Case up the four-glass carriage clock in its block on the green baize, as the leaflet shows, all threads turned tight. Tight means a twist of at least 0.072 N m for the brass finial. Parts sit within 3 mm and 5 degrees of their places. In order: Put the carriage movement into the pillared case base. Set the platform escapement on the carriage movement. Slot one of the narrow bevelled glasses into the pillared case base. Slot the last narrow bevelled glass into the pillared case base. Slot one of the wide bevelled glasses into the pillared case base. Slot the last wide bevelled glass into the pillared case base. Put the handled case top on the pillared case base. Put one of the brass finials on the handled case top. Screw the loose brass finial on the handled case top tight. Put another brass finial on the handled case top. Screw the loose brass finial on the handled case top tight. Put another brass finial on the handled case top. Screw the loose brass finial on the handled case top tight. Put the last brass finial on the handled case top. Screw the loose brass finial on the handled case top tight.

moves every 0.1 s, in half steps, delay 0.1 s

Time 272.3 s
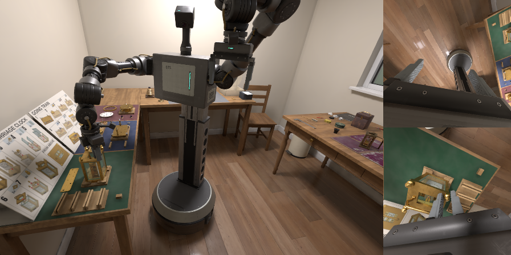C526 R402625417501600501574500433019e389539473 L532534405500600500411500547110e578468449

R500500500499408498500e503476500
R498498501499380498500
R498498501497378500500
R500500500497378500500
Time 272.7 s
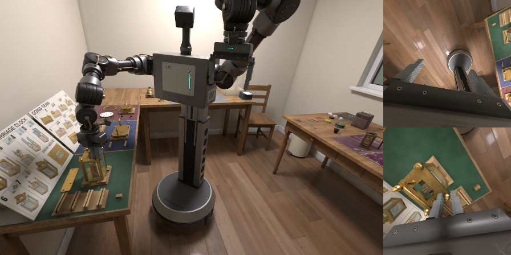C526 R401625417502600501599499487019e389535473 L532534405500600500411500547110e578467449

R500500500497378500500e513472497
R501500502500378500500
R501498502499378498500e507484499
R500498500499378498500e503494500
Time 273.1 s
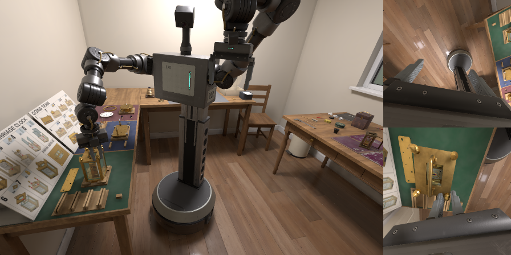C526 R402625417501600501569498573019e391529473 L532534405500600500412500547110e578468449

R499498498497378500500e500500500
R500500500497378500500e502500499
R500500500499378498500e496506501
R500500500499378498500
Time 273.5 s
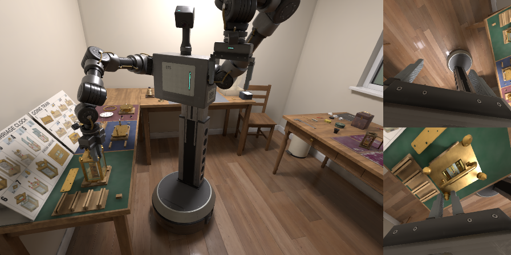C526 R402625417501600501502499600019e391529473 L532534405500600500411500547110e578468449

R500500500497378500500e498498501
R501500502497378500500e500498500
R498498501499378498500e496506501
R500498500499378498500e500502500
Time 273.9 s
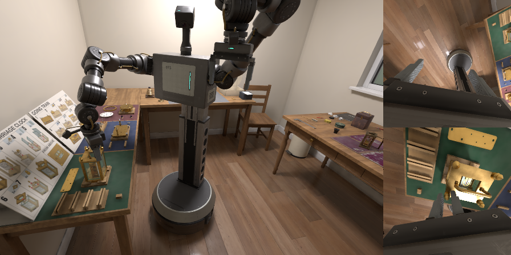C526 R402625417501600501427500569019e391529473 L532534405500600500411500547110e578468449

R500500500497380500500e500500500
R500500500497378500500e504494499
R500498500497380500500e502498499
R500500500499376498500e500500500
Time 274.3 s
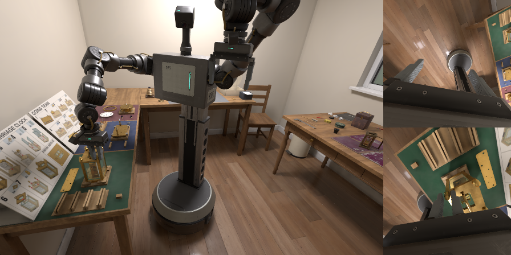C526 R401625417501600501400501492019e391529473 L532534405500600500411500547110e578468449

R498500501499378498500e502502499
R498500501499378498500e500500500
R500500500497380500500e500498500
R500500500497380500500e500498500
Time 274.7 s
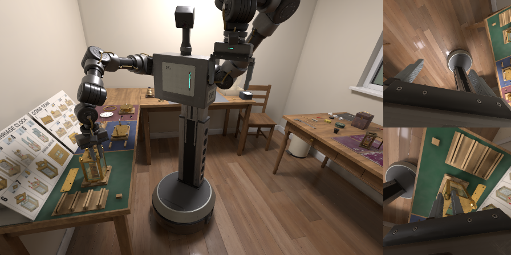C526 R401625417501600501439502421019e391529473 L532534405500600500411500547110e578468449

R500500500499386498481
R500498500500424500500
hold
R501500502500494500500
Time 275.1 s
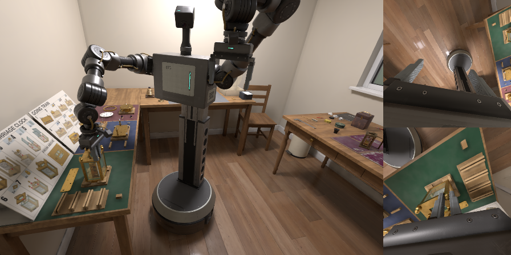C526 R401625417501600501499501400013e392527473 L532534405500600500411500547110e578468449

hold
hold
R501500502500548500500
R501500502500594500500
R501500502503618500500
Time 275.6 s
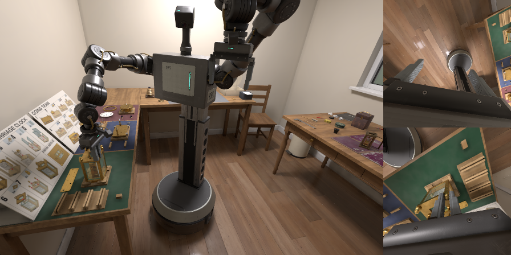C526 R401625417501600501490501401013e392528473 L532534405500600500411500547110e578468449

R501500502503622500500
R501500502503624500500
R501500502501622502500
R501500502501622502500
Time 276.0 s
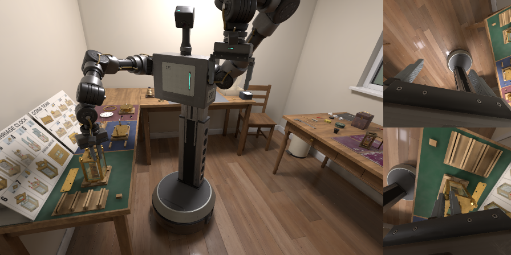C526 R401625417501600501420501440013e390533473 L532534405500600500411500547110e578468449

R501498502502624499500e496512501
R501498502502622499500e498498501
R501498502503622500500e500496500
R501500502501622502500e500500500
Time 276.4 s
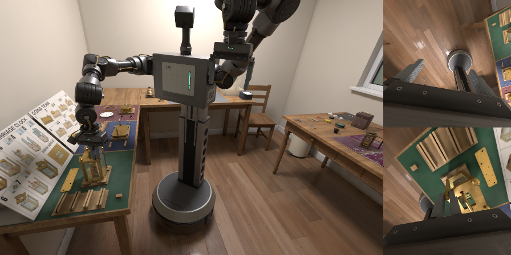C526 R401625417502600501402501519013e389536473 L532534405500600500412500547110e578468449

R501500502501622502500e500500500
R501500502501622502500e500500500
R501498502503620500500e500498500
R501498502503622500500e502500499
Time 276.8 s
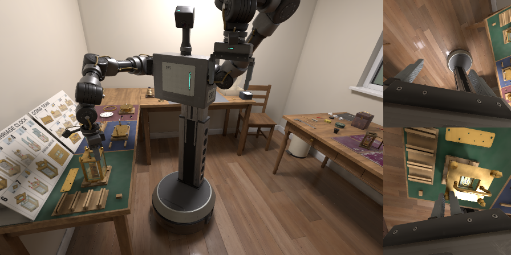C526 R401625417501600500448500585013e388536473 L532534405500600500411500547110e578468449

R501498502503622500500e502502499
R501498502503622500500e502502499
R501498502503624500500e500496500
R500500503503624500500e500500500
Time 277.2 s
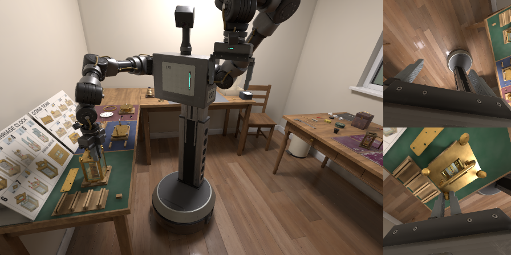C526 R402625417501600501528499596013e389536473 L532534405500600500411500547110e578468449

R500500503503624500500e500500500
R500500503503624500500e500500500
R500500503503622500500e500498500
R501500502501622502500e500500500
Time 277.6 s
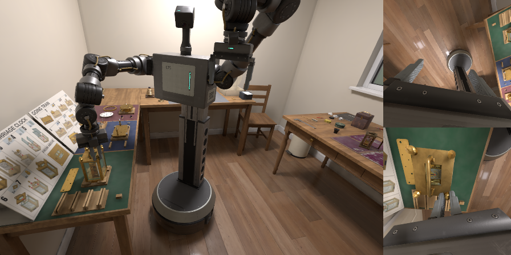C526 R401625417501600501590498543013e389536473 L532534405500600500411500547110e578468449

R501500502501622502500e500500500
R501500502503624500500
R500498500502616499500
R500500500500578500500
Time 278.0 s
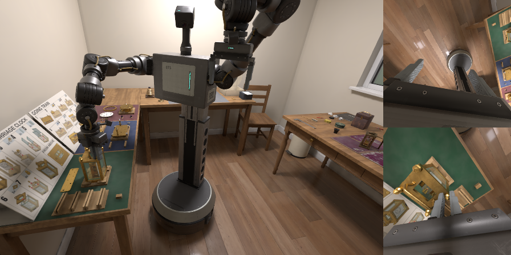C526 R401625417501600501593500462013e389537473 L532534405500600500411500547110e578468449

R500500500500534500510
R500500500500506500506
hold
hold
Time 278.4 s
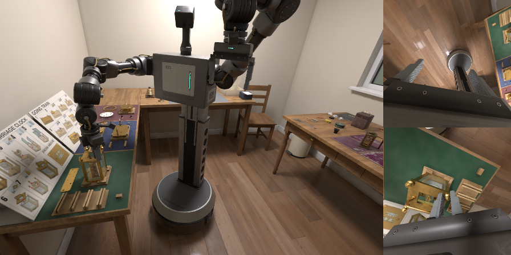C526 R402625417501600501574500433019e389539473 L532534405500600500411500547110e578468449

hold
hold
R500474500e495474504
R500446500e500448506
R500420503e498434510
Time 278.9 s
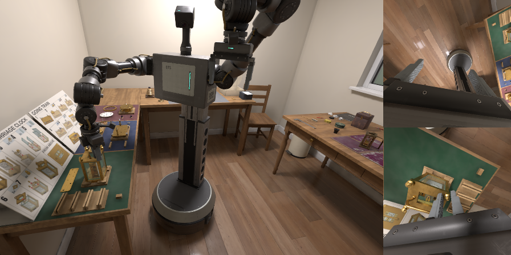C526 R402624417501600501575500433019e388538473 L532534405500600500411500547110e578468449

R502416506500498500531e502430512
R503428516500490500500e494430518
R506450529500478500500e485440523
R508468543500470500500e471454530
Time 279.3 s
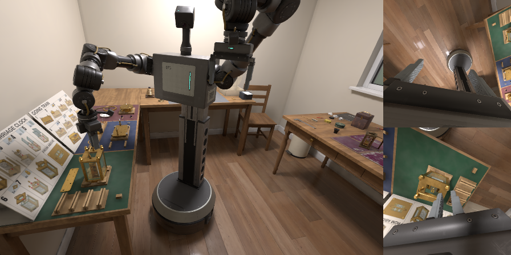C526 R402609418501600500576499435020e388524476 L532534405500600500411500547110e578468449

R510478552500464500500
R509484558500460500500
R511484556500458500500
R511484553500460500500
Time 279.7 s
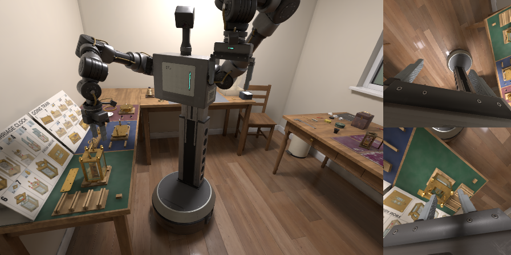C526 R404603429501600500591500458050e380515484 L532534405500600500411500547110e578468449

R511486551500464500500
R509488545500470500500
R507490536500476500500
R504494526502482499500
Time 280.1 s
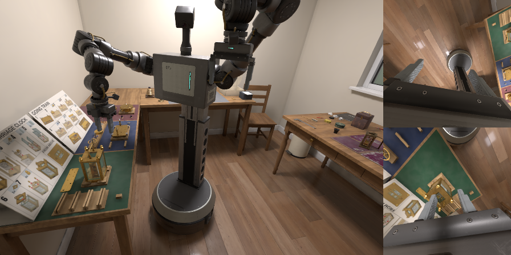C526 R406601437500600500598500479050e376513488 L532534405500600500411500547110e578468449

R503496516503488500500
hold
hold
hold
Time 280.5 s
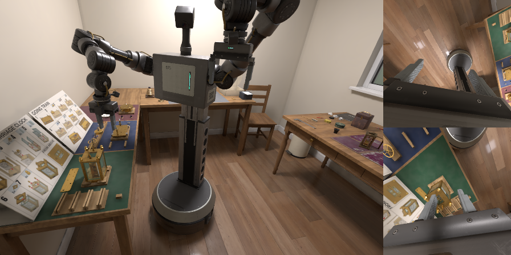C526 R407600441500600501599500488050e375511490 L532534405500600500411500547110e578468449

hold
hold
hold
hold
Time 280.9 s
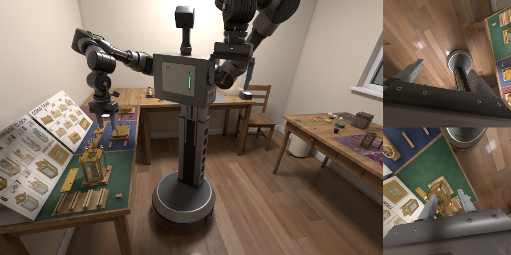C526 R407600441500600501599500488050e375511490 L532534405500600500411500547110e578468449

hold
hold
hold
hold
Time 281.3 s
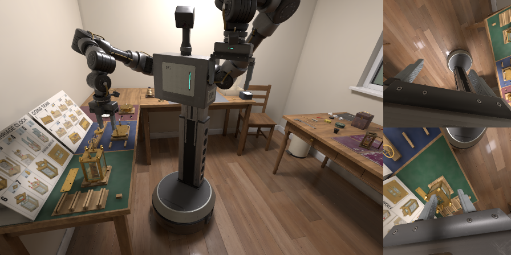C526 R407600441500600501599500488050e375511490 L532534405500600500411500547110e578468449

done
